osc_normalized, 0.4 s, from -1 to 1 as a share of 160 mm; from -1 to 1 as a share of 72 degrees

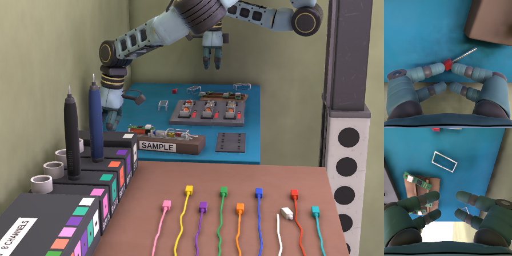R 280 -316 75, 0 0 -100, 0 -100 0, 24, tips 19 -20 109, 19 20 109, -19 19 109, -19 -20 109. L 534 182 6, 18 0 -98, 1 100 1, 9, tips 18 12 108, 19 -13 109, -19 -10 107, -19 10 107. Base. Camera 160 1763 526, 9 -95 -30, -100 -9 0

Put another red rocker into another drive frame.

[0.000, 0.000, 0.000, 0.000, 0.000, 0.000, 0.57, 0.000, 0.000, 0.000, 0.000, 0.000, 0.000, 0.000, 0.000, 0.000, 0.000, 0.000, 0.000, -0.104, -0.168, -0.001, 0.000, 0.000, 0.000, 1.00, 0.000, 0.000, 0.000, 0.000, 0.000, 0.000, 0.000, 0.000, 0.000, 0.000, 0.000, 0.000, 0.000, 0.000, 0.000]
